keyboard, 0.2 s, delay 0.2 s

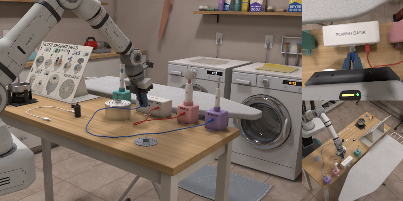R -25 376 1420, 22 93 29, 79 0 -62, 10. Base. Camera 434, 0 25 97, 100 -2 0

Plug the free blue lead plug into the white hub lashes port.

> x10
